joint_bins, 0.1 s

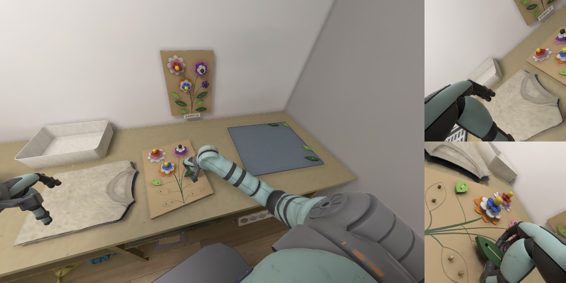R joints 21 26 -21 108 48 -88 41, 477 -164 30, 0 0 -100, 94 33 0, 14, tips 14 21 91, 15 57 91, 6 37 53. L joints 42 47 -16 136 106 -149 116, 419 206 253, 0 0 -100, -100 0 0, 81, tips 13 10 103, 18 -89 104, 3 -90 105. Torso joints 275. Base. Head -30 40. Camera 114 -42 606, 60 -38 -70, -50 -87 5

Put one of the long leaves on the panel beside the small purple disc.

127 128 128 127 127 130 127 0 128 128 128 128 128 128 128 128 128 128 128 128 128 128 128 128 255 128 128 128 128 128 128 128 128 128 128 128 128 128 128 128
